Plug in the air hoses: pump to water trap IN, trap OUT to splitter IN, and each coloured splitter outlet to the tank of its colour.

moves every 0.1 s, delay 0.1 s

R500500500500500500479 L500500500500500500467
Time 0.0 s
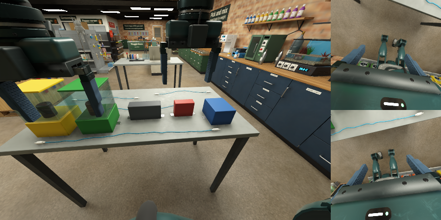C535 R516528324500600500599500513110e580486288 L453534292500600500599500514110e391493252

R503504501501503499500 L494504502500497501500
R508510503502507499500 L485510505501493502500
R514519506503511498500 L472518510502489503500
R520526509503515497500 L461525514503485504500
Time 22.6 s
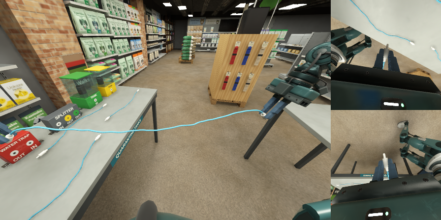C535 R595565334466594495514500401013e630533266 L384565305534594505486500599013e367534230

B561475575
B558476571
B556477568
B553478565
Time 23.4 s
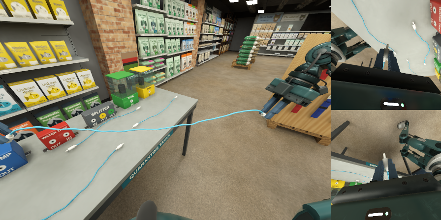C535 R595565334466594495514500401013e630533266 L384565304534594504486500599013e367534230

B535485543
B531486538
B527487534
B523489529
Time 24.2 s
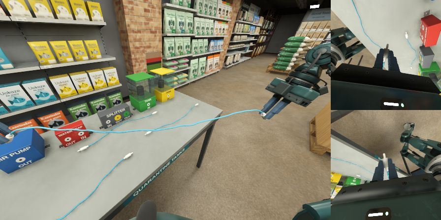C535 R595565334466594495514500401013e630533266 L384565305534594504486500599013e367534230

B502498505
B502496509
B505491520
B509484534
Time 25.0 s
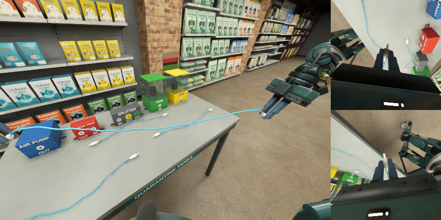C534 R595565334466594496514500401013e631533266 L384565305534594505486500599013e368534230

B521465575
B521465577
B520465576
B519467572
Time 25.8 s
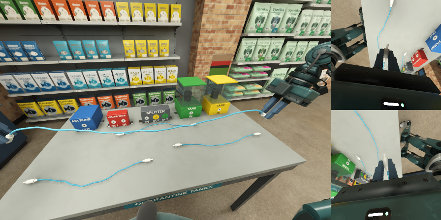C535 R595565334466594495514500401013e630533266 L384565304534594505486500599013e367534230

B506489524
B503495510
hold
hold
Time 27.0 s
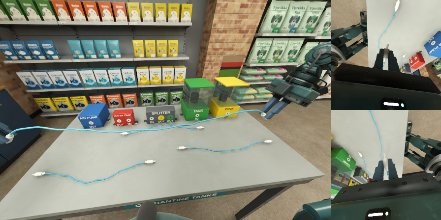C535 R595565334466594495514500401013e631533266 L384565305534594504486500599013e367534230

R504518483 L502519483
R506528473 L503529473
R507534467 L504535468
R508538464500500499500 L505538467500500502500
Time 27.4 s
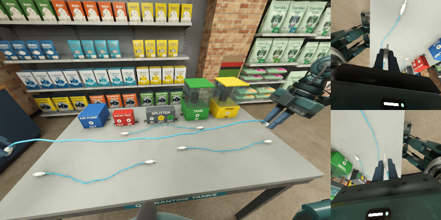C535 R598576324466594496514500401013e634542256 L385576295534594505486500599013e367542220

R508537466500500496500 L504537468499501505500
R507533471501500490500 L503532474498501510500
R505528478502500485500 L502527480497500515500
R504524485502500482500e499510490 L502523487498500518500
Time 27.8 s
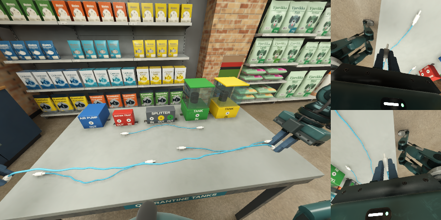C534 R601590312478598497514500401013e635551244 L387590284521598502487500599013e368548209

R503523490502500482500 L501522491498500518500
R502522494502501482500 L500522495498501518500
R501523497502501482500 L500523498497501518500
R500525500502500482500 L500525500498501518500
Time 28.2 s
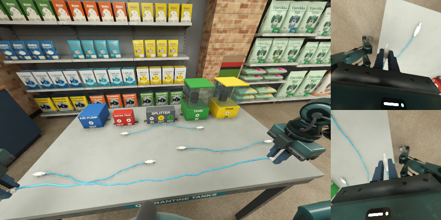C534 R602599309505600500513500401013e635551243 L387599282494600499487500599013e368547211

R500528501502500482500 L500528502498500518500
R500532502503500482500 L499531502498500518500
R500534503503500482500 L499533503498501518500
R500532503502500484500 L500532502498501515500
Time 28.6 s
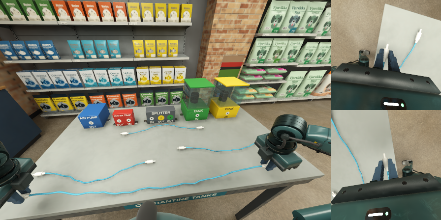C534 R602612310531595504513500401013e634546253 L387612283469595496487500599013e367544222

R500528503501500488500 L500528502499501512500
R500524502501501493500 L500523501499500507500
R500519501 L500519501
R500513500 L500513500
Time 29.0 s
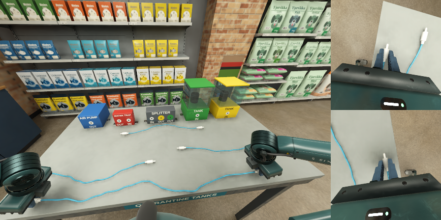C535 R602622311542590505512500401013e632543264 L387622283458590494488500599013e367544232

R500508500e500506500 L500508500e500500501
R500504500 L500504500
hold
hold
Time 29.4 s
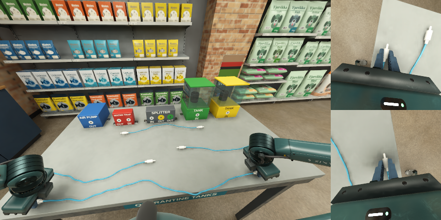C534 R602624311542591505512500401013e632544264 L387623283458590494487500599013e367543233

L500500500500500500500
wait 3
R500500500500500500517 L500500500500500500517
hold
hold
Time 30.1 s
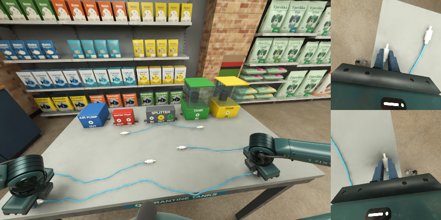C535 R602624311542591505512500401019e632544264 L387623283458590494487500599018e367543233

hold
hold
R499496498 L505494502500501500500
R499492497 L513486505
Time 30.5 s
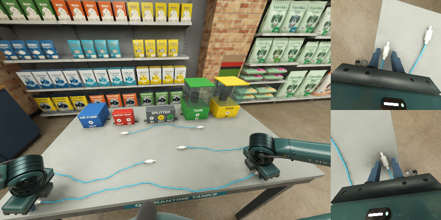C535 R602624311542591505512500401030e632544264 L387623283458590494487500599030e367543233

R497487500500501500500e501499496 L525482513500502500500e503498521
R495484504500502500500e499499503 L535483523500503499500
R492483509500503500500e497497510 L540486530500503499500
R491485512500503500500e496496515 L541488533500503500500
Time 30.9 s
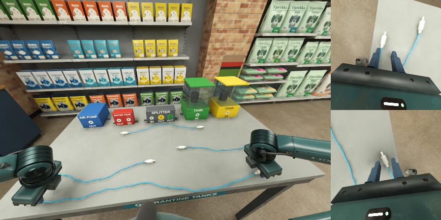C534 R600617311542591504510500401030e632543265 L398616290458591496491500600030e370541247

R491488514500503500500e494495518 L541490532
R490490515500503500508 L541492533500502500508
R490491516 L541493534501502500500
R490492517500502500500 L541494534501503500500
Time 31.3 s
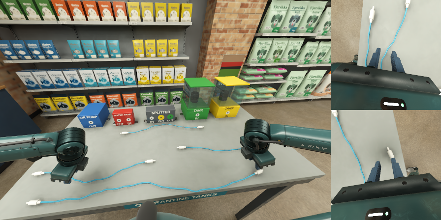C535 R596613317542591503506500400034e629541272 L415612304458591497494501600037e380538269

R490493518500502500500 L541494533
R489494518500502500500 L540494534500502500500
R489495518500502500500 L540495535500502499500e538497534
R490496518500502500500 L540496534500502499500
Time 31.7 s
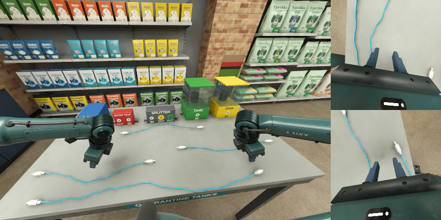C535 R591610324542591501503500400038e624539280 L432609318457590498497500600038e395538285

R490496518500502500500 L540497534501502500500
R490497518500502500500 L540497534501503500500
R489497518500502500500 L540497535
R490498518500502500500 L540498535501502500500
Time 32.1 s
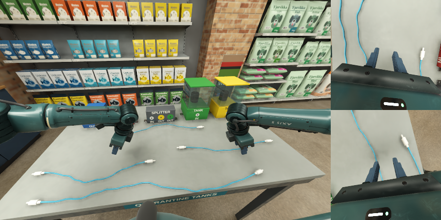C535 R587608332542591500500500400038e619538288 L448608332458591500500500600038e413539296

R490499518500502500500 L540499535501503500500e549502517
R490500519500503500500 L539500535501503500500
R490502517500503500500 L536500533501503500500
R492503514500503500500 L531503529500503500500
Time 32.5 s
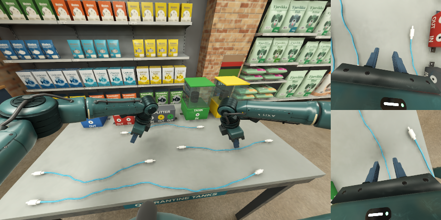C535 R582608340542591498496500400038e613537295 L465607347458591501503500600038e433541302

R494504510501502500500 L523504522501503500500
R497505506501502500500 L515505514501503500500
R499504503 L507504508501503500500
R500502501500501500500 L503503504
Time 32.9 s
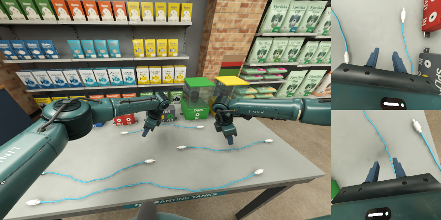C535 R580610343542591497493500400038e611538297 L474609355458591503507500600038e445544303

hold
hold
hold
B502500503
B510499516
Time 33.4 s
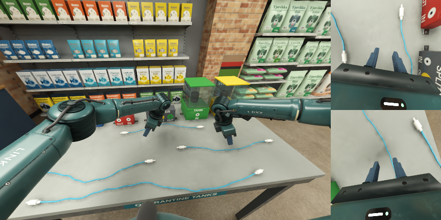C535 R581610343542591497492500400038e611538298 L474610356458591504508500600038e445545303

B522498534
B532498550
B537498557
R499500500 B535498554
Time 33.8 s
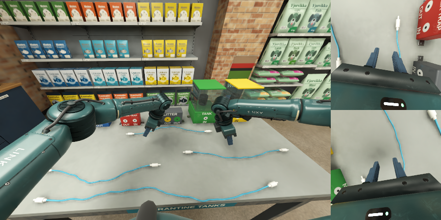C535 R580610343542591497493500400038e609538301 L474610356458591504508500600038e443544303

B527498542
B514499523
hold
hold
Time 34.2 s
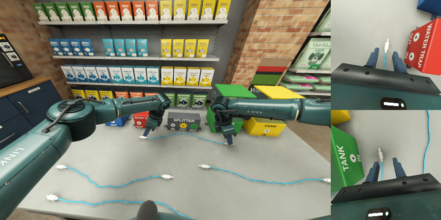C535 R580610343542590496492500400038e611538297 L474610355458591503508500600038e445544302

hold
hold
hold
hold
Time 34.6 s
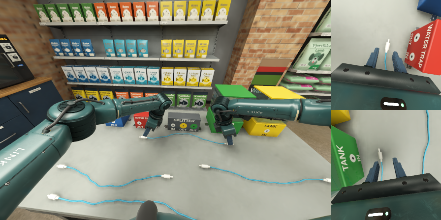C535 R580610343542591497492500400038e611538297 L474610356458591504508500600038e445544302

R506507504 L495507502
R513515508500501500492 L491515504500500500492
R516522510 L488522505
R514524509500501500500 L490523504
